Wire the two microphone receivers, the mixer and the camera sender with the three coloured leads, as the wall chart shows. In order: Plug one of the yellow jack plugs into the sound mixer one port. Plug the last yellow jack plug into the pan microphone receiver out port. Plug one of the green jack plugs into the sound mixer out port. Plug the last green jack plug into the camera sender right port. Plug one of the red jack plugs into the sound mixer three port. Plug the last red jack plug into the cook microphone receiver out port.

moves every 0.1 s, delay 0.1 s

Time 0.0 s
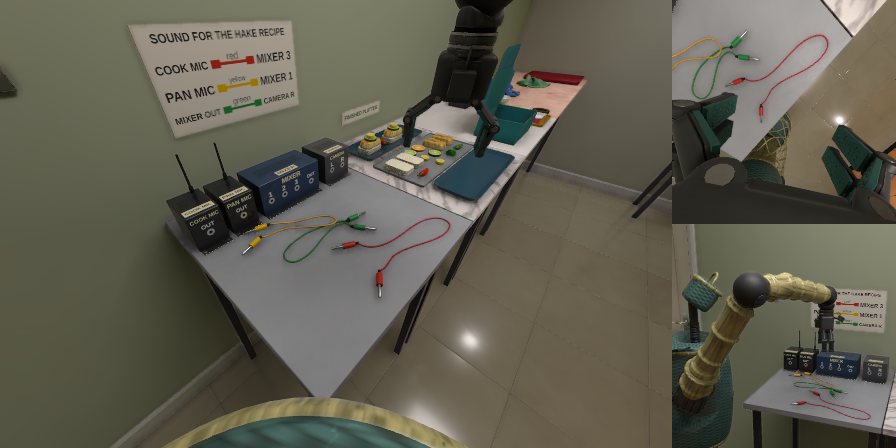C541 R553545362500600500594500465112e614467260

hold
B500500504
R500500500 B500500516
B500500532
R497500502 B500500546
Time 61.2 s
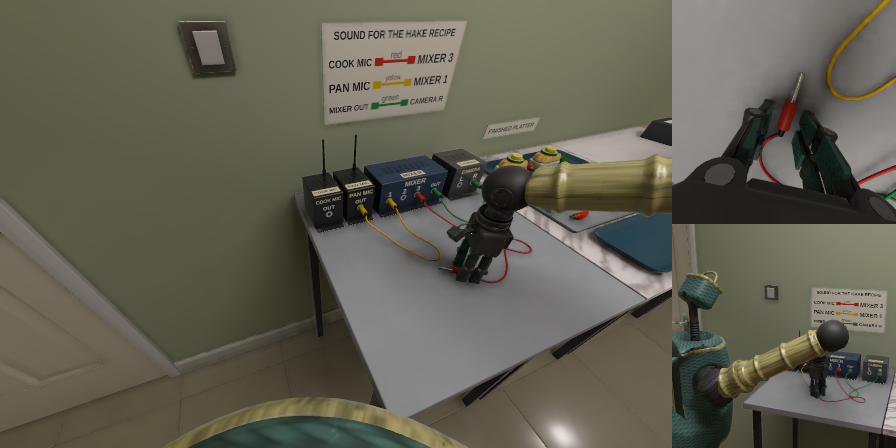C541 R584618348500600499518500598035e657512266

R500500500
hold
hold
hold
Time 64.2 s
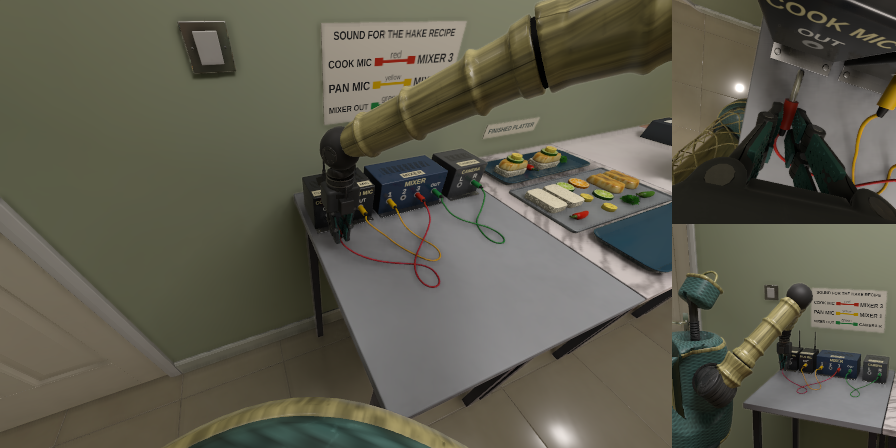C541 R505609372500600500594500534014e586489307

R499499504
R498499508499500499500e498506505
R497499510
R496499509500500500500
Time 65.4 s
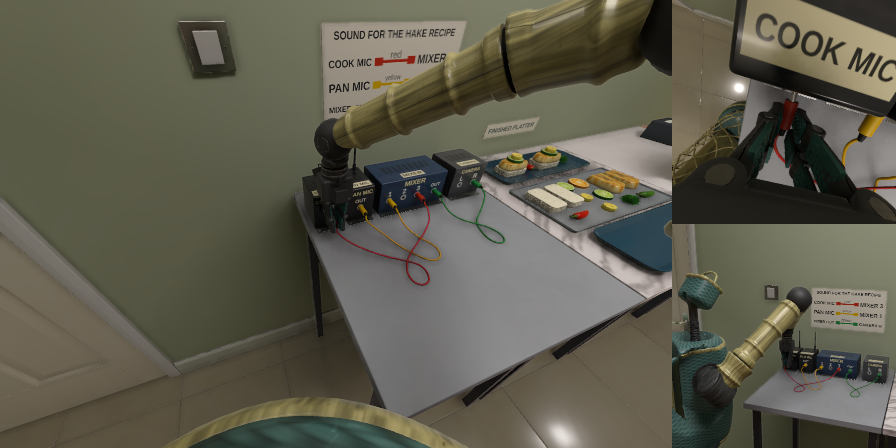C541 R502608383501600499594500534014e581494313

R495500512
R494500513
R493500517e497507506
R492499519
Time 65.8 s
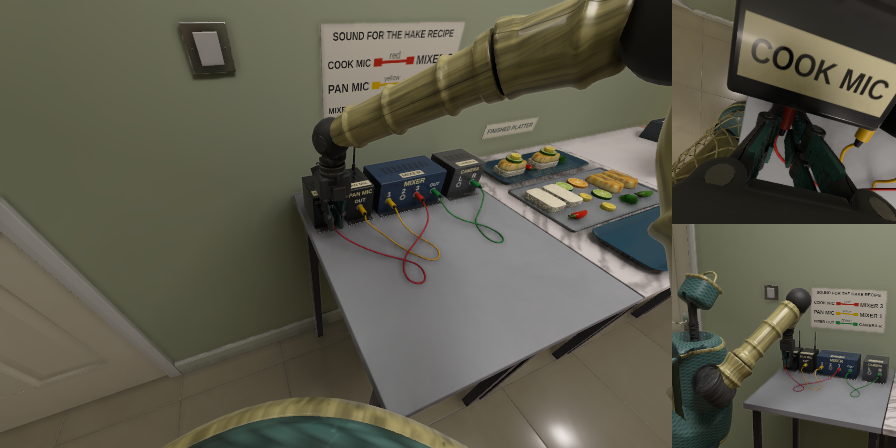C540 R501608385501600498594499534014e579496316

R494499516
R496499510
R498499505
R499500500
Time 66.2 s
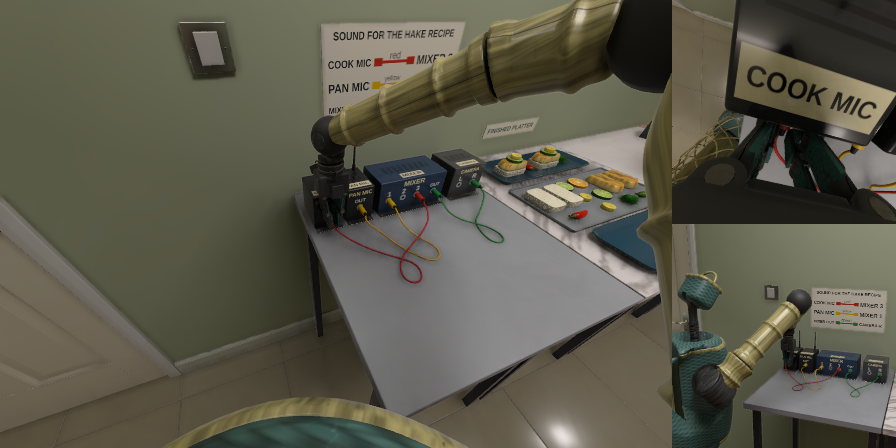C540 R501608386501600498594499534014e579497316

R500500499
hold
hold
R500499499500500500525
hold
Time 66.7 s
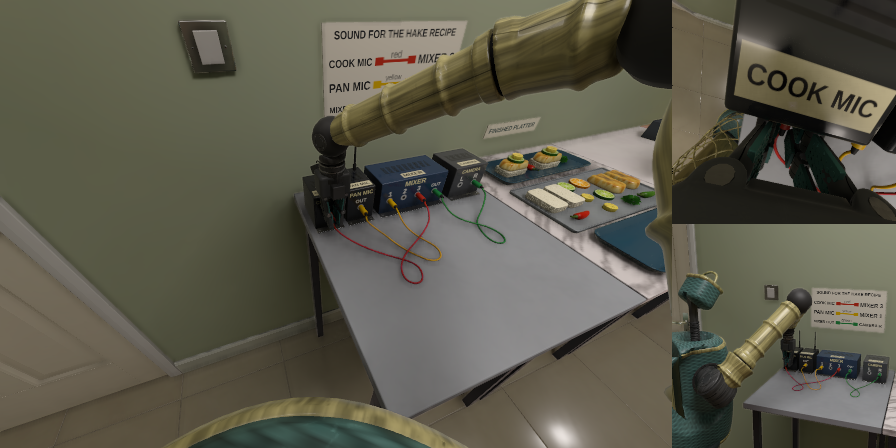C541 R501608386501600499594500534014e580496314

hold
hold
hold
R499500500
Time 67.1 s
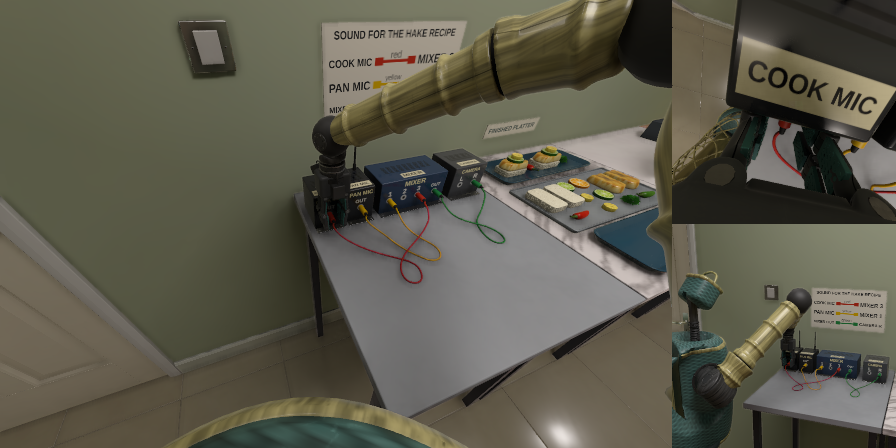C541 R501608386501600499594500534039e580495314

R499496498
R501488494
R504479488
R507470481e514482482
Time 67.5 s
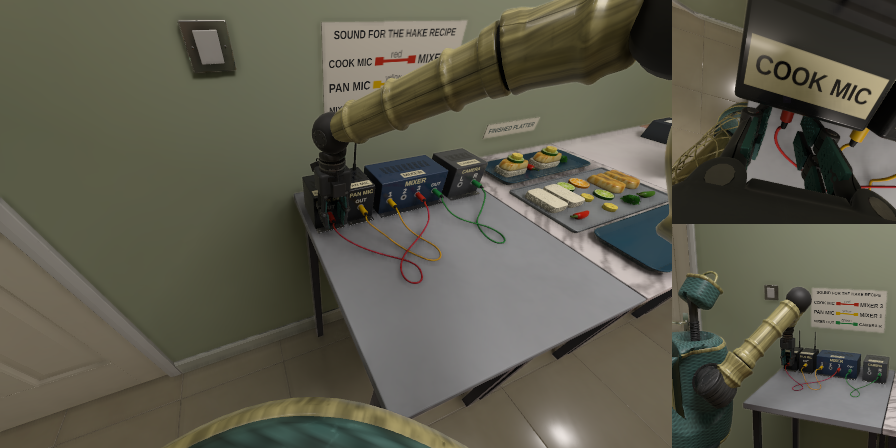C541 R502603383501600499594499534039e581492311

R509466475500500500531e519479477
R511466471e519478473
R511468469
R511470470
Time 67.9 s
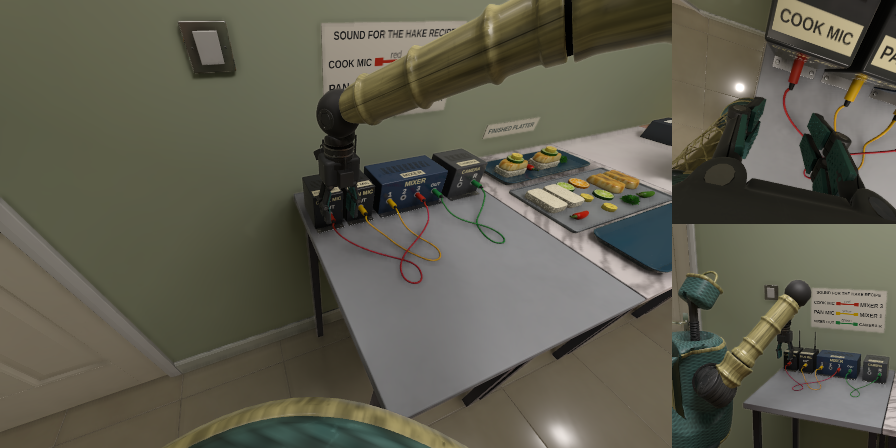C541 R506589371501600500594499534071e589482300

R510475474
R507482480
R504490488
R501496496
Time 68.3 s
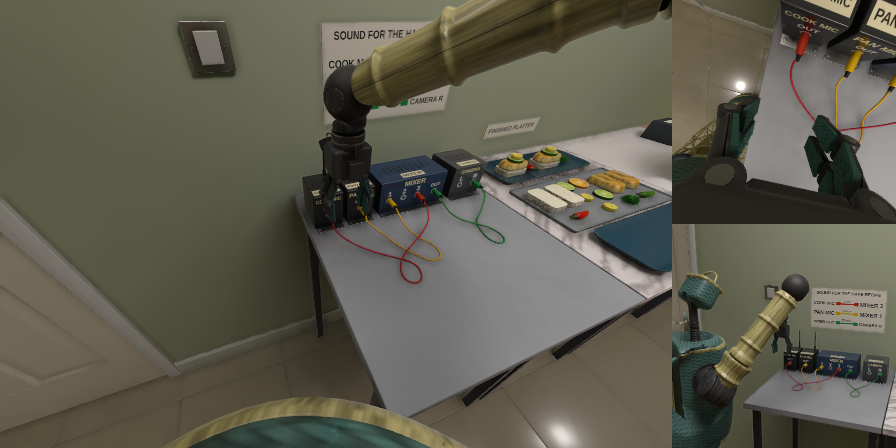C541 R509580362501600500594499534070e593477291

hold
hold
hold
hold
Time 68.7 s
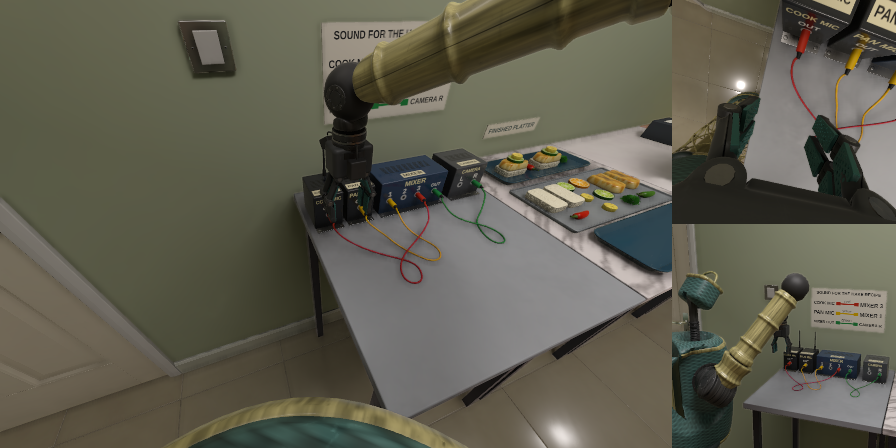C541 R509580362501600499594499534070e594477291

hold
hold
hold
hold
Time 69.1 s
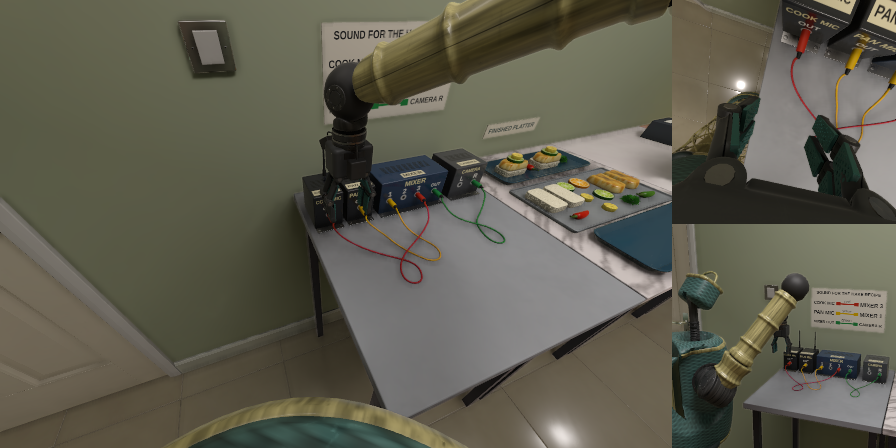C541 R509580362501600499594499534070e594477291

hold
hold
hold
hold
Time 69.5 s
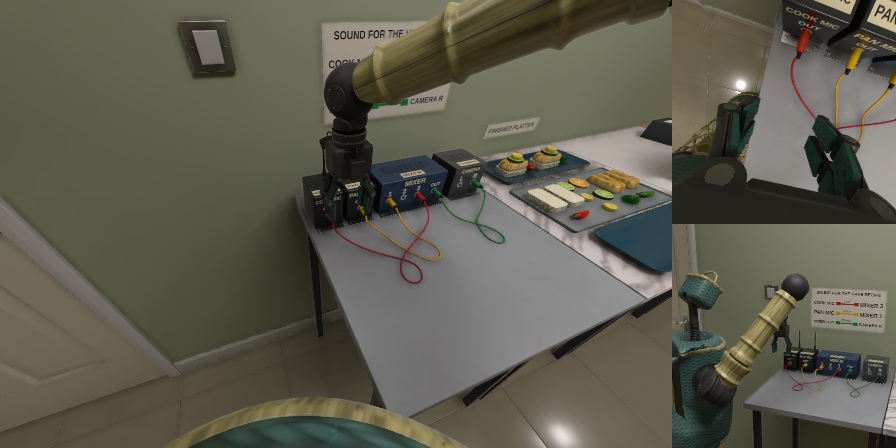C541 R509580362501600499594499534070e594477291

done
